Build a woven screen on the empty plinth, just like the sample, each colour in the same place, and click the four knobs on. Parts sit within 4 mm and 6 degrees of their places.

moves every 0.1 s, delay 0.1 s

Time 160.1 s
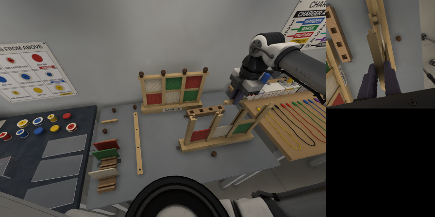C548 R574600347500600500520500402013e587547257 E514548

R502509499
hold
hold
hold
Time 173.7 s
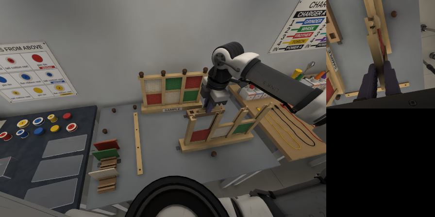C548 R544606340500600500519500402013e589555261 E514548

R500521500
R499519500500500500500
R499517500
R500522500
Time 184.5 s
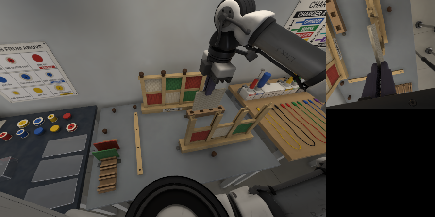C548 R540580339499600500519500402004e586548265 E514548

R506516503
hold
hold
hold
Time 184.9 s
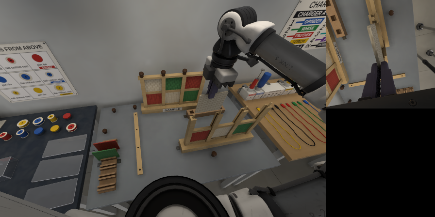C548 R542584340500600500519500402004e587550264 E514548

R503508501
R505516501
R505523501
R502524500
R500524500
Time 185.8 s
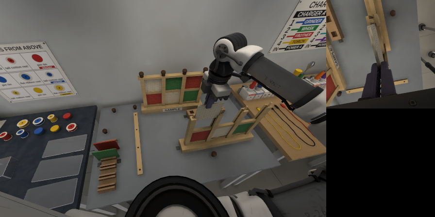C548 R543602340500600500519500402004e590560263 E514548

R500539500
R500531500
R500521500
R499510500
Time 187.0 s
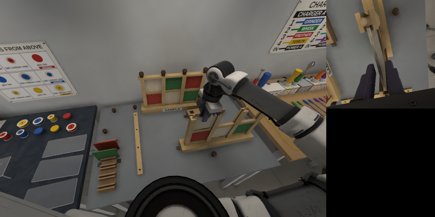C548 R543619340500600500519500402028e591567263 E514548

hold
R500494500
R500485500
R500472500
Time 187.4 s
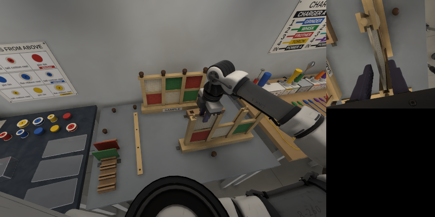C548 R543616340500600500519500402028e591566263 E514548

R500461500
R495461499
R487470497
R474484495
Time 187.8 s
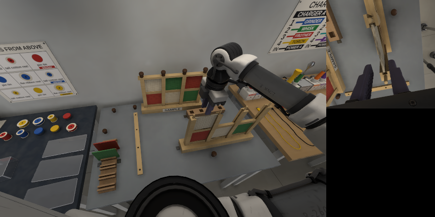C548 R541602340500600500519500402028e589558264 E514548

R461498494
R450507492
R445511491
R443511490
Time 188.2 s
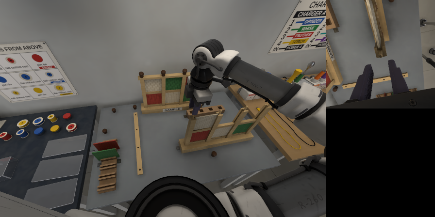C548 R523603337500600500519500402028e587555272 E514548

R443512490
R444513490
R444514490
R444515490
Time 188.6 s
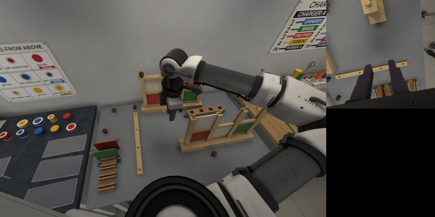C548 R501608333501600500519500402028e579552287 E514548

R445517490
R445519491
R446521491
R447522491
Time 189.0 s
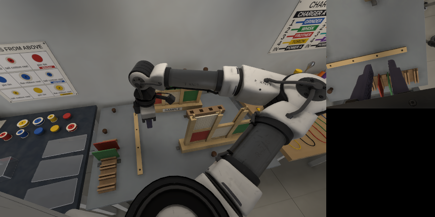C548 R479616329501600500519500402028e566550305 E514548

R448524490499499501500
R448526491
R449528491500500501500
R450529491
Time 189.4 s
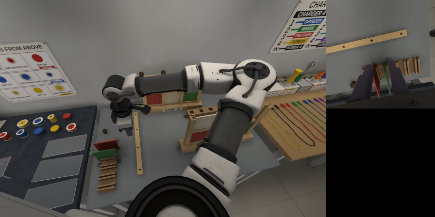C548 R459626325500600500520500402028e548552321 E514548

R451529491
R451529491
R451530491500500500500
R452529491
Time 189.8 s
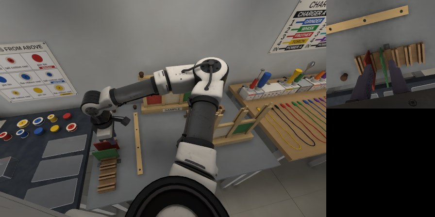C548 R439638322500600500520500402028e526558332 E514548

R454528492
R461523493
R471517495
R483510497
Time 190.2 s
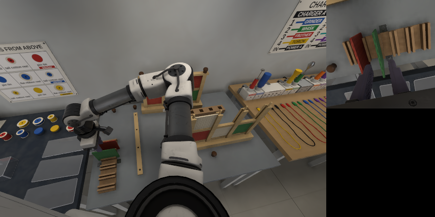C548 R423647319501600500520500402028e509565336 E514548

R493505499
hold
hold
hold
R500507501
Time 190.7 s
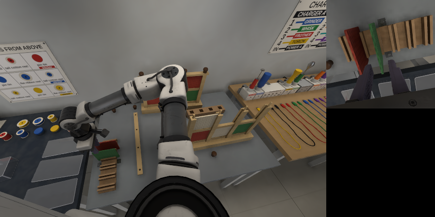C548 R421649319500600500520500402028e507566336 E514548

R500515502
R501523503
R501526503
R501523501
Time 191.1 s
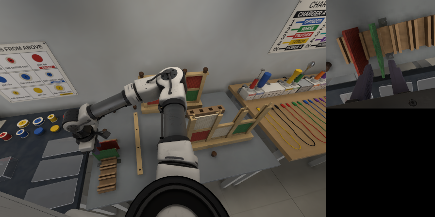C548 R422655320500600500520500402028e506570337 E514548

R500517500
R499508500
hold
R500500500
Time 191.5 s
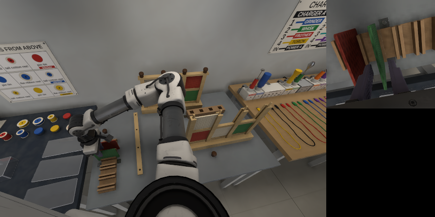C548 R421661320500600500520500402028e505572337 E514548

hold
hold
R500500500500500500472
hold
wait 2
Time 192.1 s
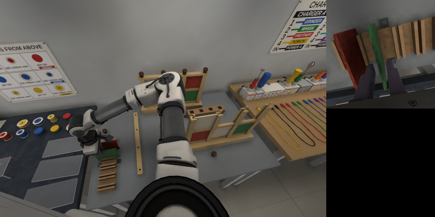C548 R422661320500600500520500402007e505572337 E514548

hold
hold
R500495500
R500486500
R502474501
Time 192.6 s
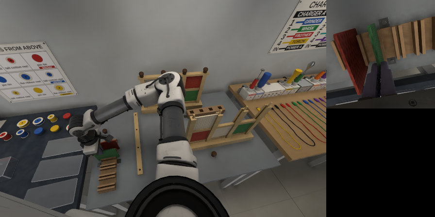C548 R422660320500600500520500402004e506571337 E514548

R505463502
R514458507
R526459513
R538463519
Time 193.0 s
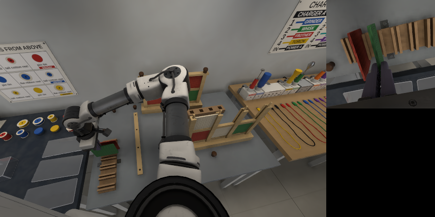C548 R425645321500600500520500402004e514562335 E514548

R543465521
R544466521
R544466521
R544466522
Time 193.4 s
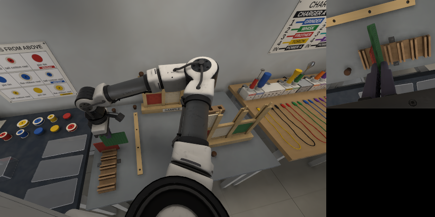C548 R442631329500600500520500402004e533554328 E514548

R544466522
R544466521
R544466521
R544466521
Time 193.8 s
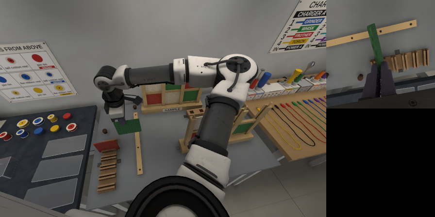C548 R459617338500600500520500402004e550549318 E514548

R545467521
R547468519
R548469517
R550471515
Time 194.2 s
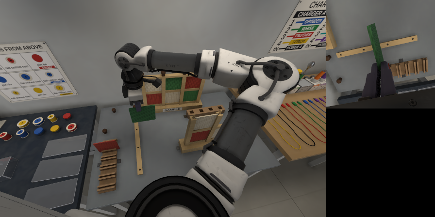C548 R478604346500600500520500402004e562546307 E514548

R551473513
R553475511
R554477508
R555479505
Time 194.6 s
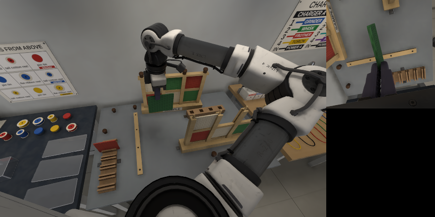C548 R498593350500600500520500402004e572546295 E514548

R556481503501500499500
R557483501
R558485499
R558487496
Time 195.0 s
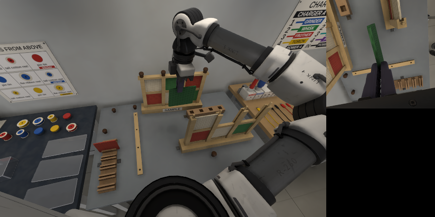C548 R520586351500600500520500402004e580547283 E514548

R558489494
R558491493
R559491493e508493468
R559491493e505490469
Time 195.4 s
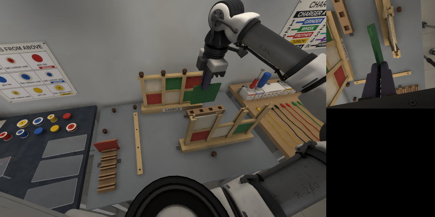C548 R544581349500600500520501402004e585548270 E514548

R558490493e504494474
R553495494
R545502495
R531511496
